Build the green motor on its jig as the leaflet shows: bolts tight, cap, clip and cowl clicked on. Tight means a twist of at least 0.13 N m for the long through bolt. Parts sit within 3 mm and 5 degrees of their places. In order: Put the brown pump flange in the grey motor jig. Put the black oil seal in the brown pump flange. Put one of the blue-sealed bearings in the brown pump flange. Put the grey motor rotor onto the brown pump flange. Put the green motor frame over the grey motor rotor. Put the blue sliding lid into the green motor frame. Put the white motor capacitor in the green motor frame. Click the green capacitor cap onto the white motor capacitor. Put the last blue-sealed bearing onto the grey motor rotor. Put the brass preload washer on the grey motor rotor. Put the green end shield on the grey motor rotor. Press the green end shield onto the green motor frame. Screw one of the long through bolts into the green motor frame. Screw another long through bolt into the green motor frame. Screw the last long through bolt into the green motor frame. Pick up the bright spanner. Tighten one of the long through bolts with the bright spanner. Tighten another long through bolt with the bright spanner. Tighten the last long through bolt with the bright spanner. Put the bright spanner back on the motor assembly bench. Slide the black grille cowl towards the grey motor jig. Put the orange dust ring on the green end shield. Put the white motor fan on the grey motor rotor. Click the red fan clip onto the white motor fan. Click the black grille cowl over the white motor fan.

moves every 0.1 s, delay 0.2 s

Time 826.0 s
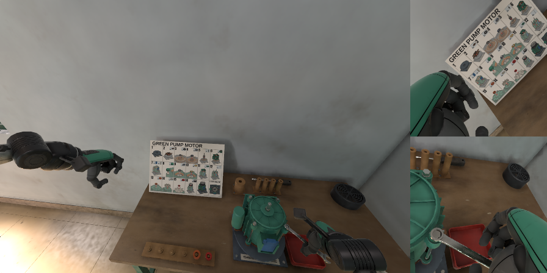C533 R579637305483598507571507570015t517525606i517566607m506543574r490540566l479539559e571603200 L421595333500600500469500405015t517474606i518432608m506456574r490460566l479461559e372522240

hold
hold
R500500500t500505500i500495500
R500501499
Ri501495500
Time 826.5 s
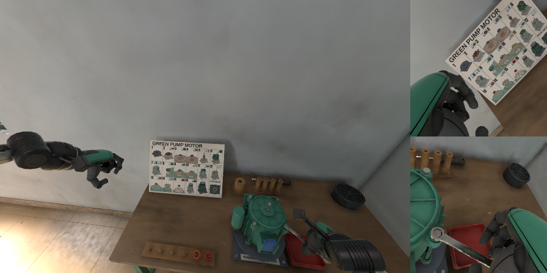C533 R579637305483598507571507570014t517527606i517567608m506544575r490540566l479539560e571603200 L421595333500600500469500405015t517474606i518432608m506456574r490460566l479461559e372522240

Ri501495500
Ri501495500
Rt500502500i500495500
Rt500503500i500495500
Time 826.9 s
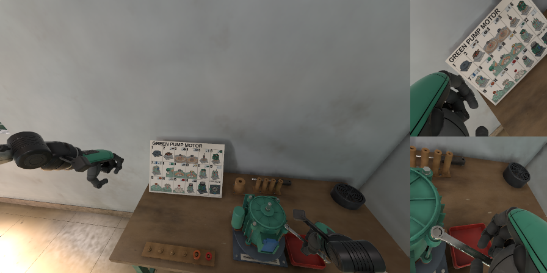C533 R579638304483598507571507570006t517531606i518561608m506544574r490540566l479539560e571603199 L421595333500600500469500405015t517474606i518432608m506456574r490460566l479461559e372522240

Rt500504500i500495500
Rt501498500i501495500
Rt500499500i500499500
Rt501502498i501498498m500500499l500500499
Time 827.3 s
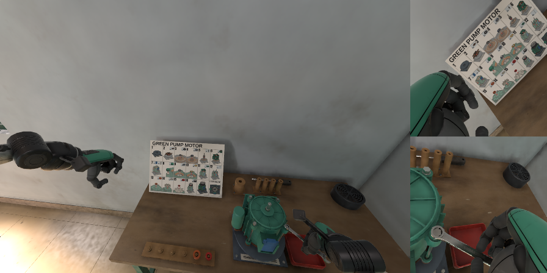C533 R579638304483598507571507570002t517533607i519556609m506544574r490540566l479539560e571603199 L421595333500600500469500405015t517474606i518432608m506456574r490460566l479461559e372522240

Rt501506497i501496497m500500497r500500497l500500497
hold
Rm500500497r500500497l500500497
Rt500504499m500500497r499500497l500500498
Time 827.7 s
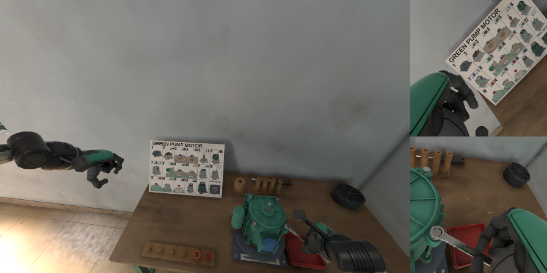C533 R579638304483598507571507570000t518534605i519555608m506544572r491540563l479539557e571603199 L421595333500600500469500405015t517474606i518432608m506456574r490460566l479461559e372522240

Rt500502500m500500497l500500498
R500500501m500500497r500500497l500501498
hold
Rm500500497r500501498l500501498
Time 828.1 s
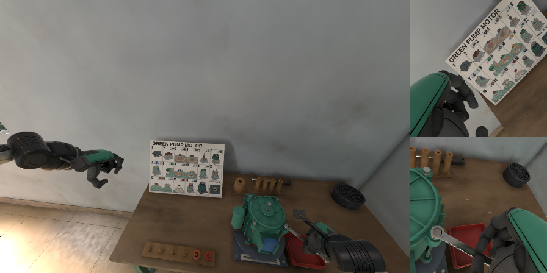C533 R579637304483598507571507570000t518535606i519555608m506544569r490540561l479539555e571603199 L421595333500600500469500405015t517474606i518432608m506456574r490460566l479461559e372522240

R500498500498499498500
R501496501496497496500
R502495502494496493500
R502494502494496493500t500504499i500496499r500501500
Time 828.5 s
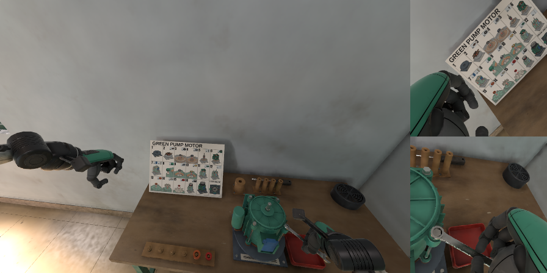C533 R579637304484599505570507571000t518535606i519555608m506544566r490541558l478541553e571603200 L421595333500600500469500405015t517474606i518432608m506456574r490460566l479461559e372522240

R501494502494496493500
R501495501495496494500
R501497500t500505498i501495498
hold
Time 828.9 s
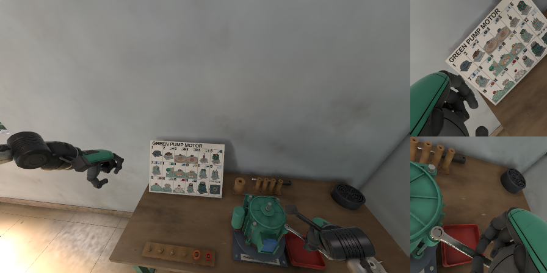C533 R580635305495600496566506575000t518535607i519554608m506544565r490542558l478541553e575604206 L421595333500600500469500405015t517474606i518432608m506456574r490460566l479461559e372522240

hold
R501500500499500501500
R500501501496500504500
R500501501492500507500
R500500501490500509500
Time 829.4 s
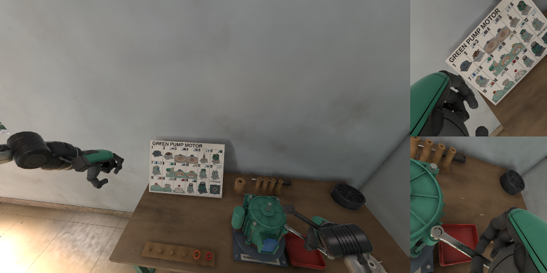C533 R580635305495600494566508575000t518534607i519554609m506544565r490542558l478541553e576604207 L421595333500600500469500405015t517474606i518432608m506456574r490460566l479461559e372522240

R500499501491500509500
R500500501494500506500
hold
hold
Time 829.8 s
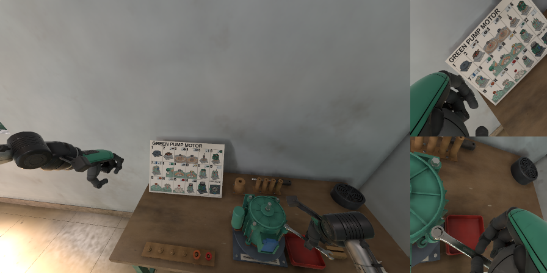C533 R579635305484597482564524573000t517534607i519553608m506544565r490542558l478541553e576606214 L421595333500600500469500405015t517474606i518432608m506456574r490460566l479461559e372522240

hold
hold
hold
R500499500501500501500
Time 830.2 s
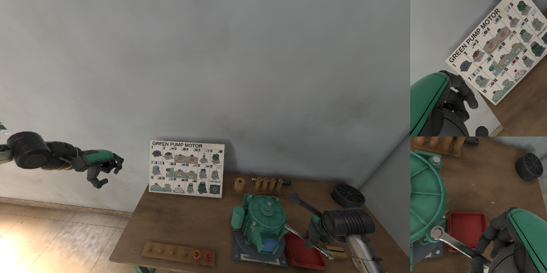C533 R579635305483597481564526572000t517534607i519553608m506544565r490542558l478541553e576606215 L421595333500600500469500405015t517474606i518432608m506456574r490460566l479461559e372522240

R500499499502500502500
R500499499503500503500
R500499500503500503500
R501499500503500504500
R501500500504500504500
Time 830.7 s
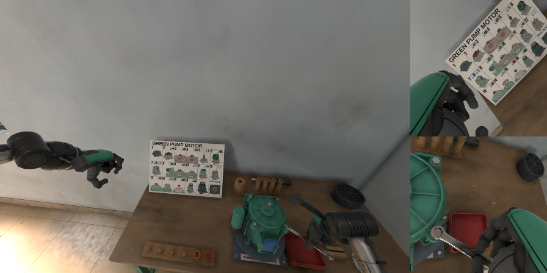C533 R579635305480597484563525573000t517534607i519553608m506544565r490542558l478541553e575606213 L421595333500600500469500405015t517474606i518432608m506456574r490460566l479461559e372522240

R501500499504500504500
R500499499503500503500
R500499500503500503500
R500499500503500503500
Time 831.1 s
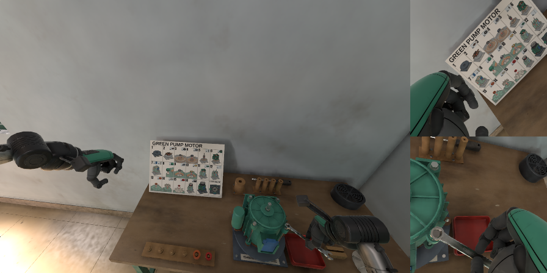C533 R579635305475596488562525574000t517534607i519553608m506544565r490542558l478541553e574605210 L421595333500600500469500405015t517474606i518432608m506456574r490460566l479461559e372522240

R500499500502500503500
R500499500502500502500
hold
hold
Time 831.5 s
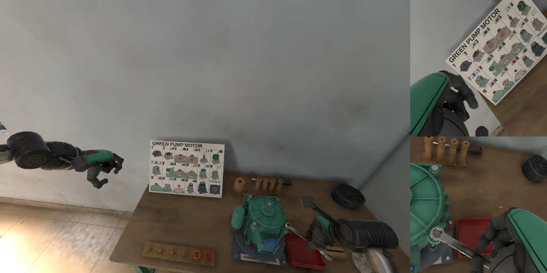C533 R579634305471595491561525575000t517534607i519553608m506544565r490542558l478541553e573605209 L421595333500600500469500405015t517474606i518432608m506456574r490460566l479461559e372522240

hold
R498489502499497497500
R496479504497494493500
R493469508497490490500
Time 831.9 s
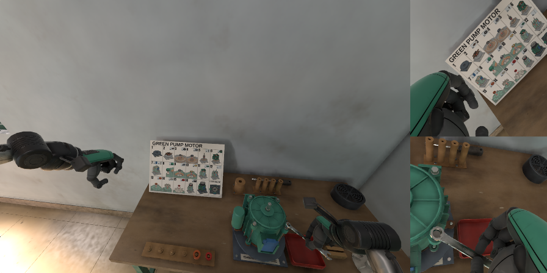C533 R579634305471595492561525575000t517534607i519553608m506544565r490542558l478541553e573605208 L421595333500600500469500405015t517474606i518432608m506456574r490460566l479461559e372522240

R491468510497487490500
R489475512498484493500
R488485513499481497500
R488492514499480499500
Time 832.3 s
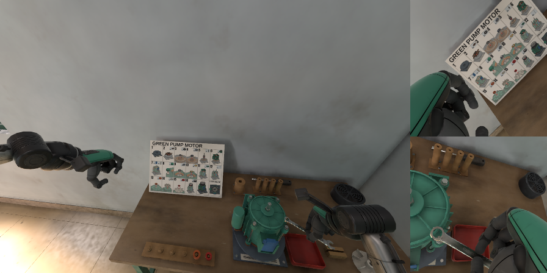C533 R577624308483598486554521582000t517534607i519553608m506544565r490542558l478541553e579605216 L421595333500600500469500405015t517474606i518432608m506456574r490460566l479461559e372522240

R489494514500480500500
R489495514500480501500
R488494514500480501500
R488494514500480500500
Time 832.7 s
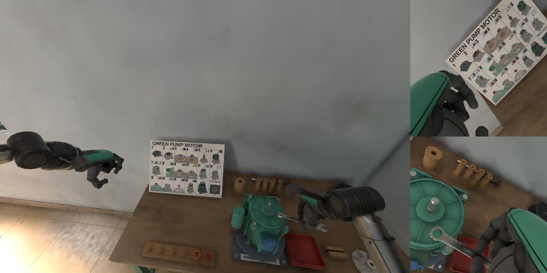C533 R572619313491598481528520594000t517534607i519553608m506544565r490542558l478541553e584603226 L421595333500600500469500405015t517474606i518432608m506456574r490460566l479461559e372522240

R488495514501480500500
R488497514501480501500
R488498514500480501500
R488498514500480500500
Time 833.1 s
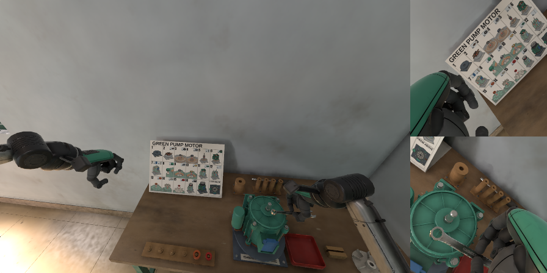C533 R567617319497598480500520598000t517534607i519553608m506544565r490542558l478541553e587601233 L421595333500600500469500405015t517474606i518432608m506456574r490460566l479461559e372522240

R488498514500480500500
R488498514501480501500
R489498513501480501500t501506496i500497498
R488499513500480500500
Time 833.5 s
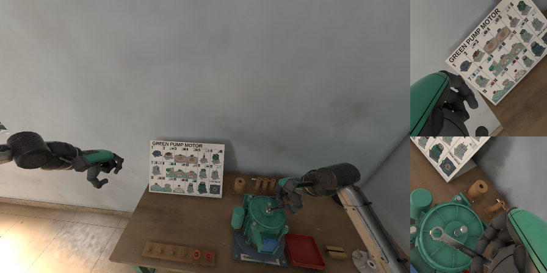C533 R563617325503598479473521594000t517534607i519553608m506544565r490542558l478541553e589599240 L421595333500600500469500405015t517474606i518432608m506456574r490460566l479461559e372522240

R488499513500480500500
R488499514500480501500
R488498514501480501500
R488499514501480500500
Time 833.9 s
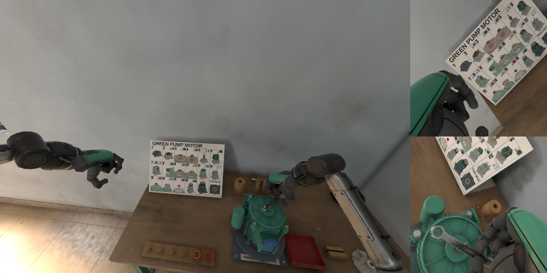C533 R559617329508598480451521584000t517535607i519554608m506544565r490542558l478541553e589597246 L421595333500600500469500405015t517474606i518432608m506456574r490460566l479461559e372522240

R488499513500480500500
R488500513500480500500
R489500513500480501500
R489500513500480501500
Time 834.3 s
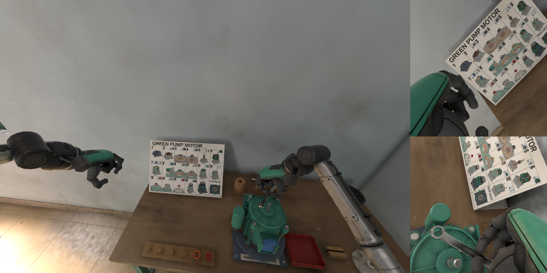C533 R553617336513598483427521565000t517535607i519554608m506544565r490542558l478541553e587593257 L421595333500600500469500405015t517474606i518432608m506456574r490460566l479461559e372522240

R488500513500480501500
R488500513501480500500
R489500513501480500500
R488500513501480500500
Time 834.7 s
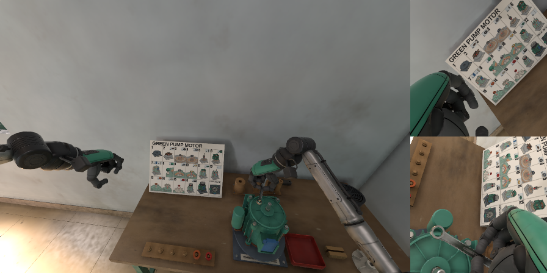C533 R549617341516598487413520544000t517535607i519554608m506544565r490542558l478541553e585590263 L421595333500600500469500405015t517474606i518432608m506456574r490460566l479461559e372522240

R488500513500480500500
R488501513500480500500
R489502513500480500500
R488503513500480501500
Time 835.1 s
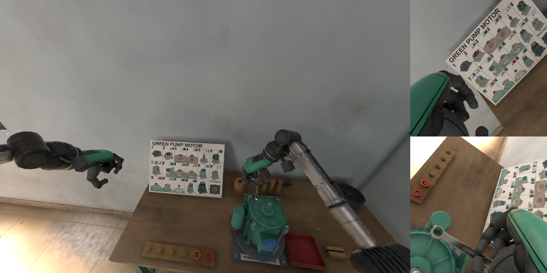C533 R545618346520598493404521518000t517535607i519554608m506544565r490542558l478541553e581586272 L421595333500600500469500405015t517474606i518432608m506456574r490460566l479461559e372522240

R488502513500480501500
R488502513500480500500
R488502513501480500500e487477520
R489503513501481500500e488475519
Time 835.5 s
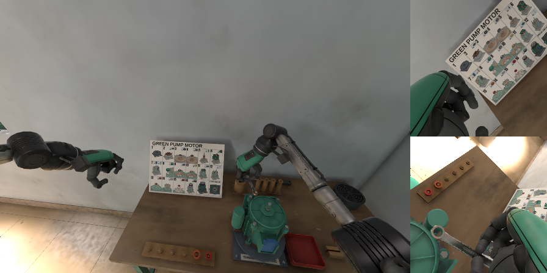C533 R539619352520598498403520487000t517535607i519554608m506544565r490542558l478541553e573578282 L421595333500600500469500405015t517474606i518432608m506456574r490460566l479461559e372522240

R490505512501482500500e486475518
R491514510500485500500e480481515
R493522508500488501500
R495525506500491501500
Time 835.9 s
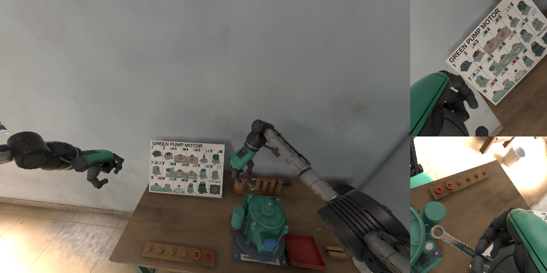C533 R535621357521598505410521462000t517535607i519554608m506544565r490542558l478541553e567568290 L421595333500600500469500405015t517474606i518432608m506456574r490460566l479461559e372522240

R496521504501494500500
R497512502
hold
R501499500500500500500
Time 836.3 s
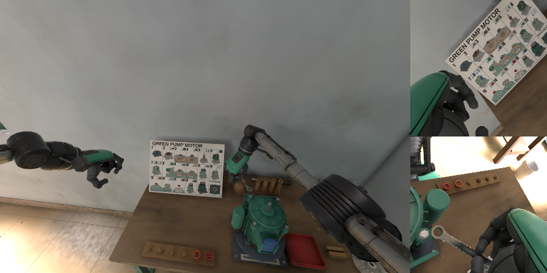C533 R533629360519598506414520453000t517535607i519554608m506544565r490542558l478541553e560565292 L421595333500600500469500405015t517474606i518432608m506456574r490460566l479461559e372522240

R501499500
hold
hold
R502501497501498502500
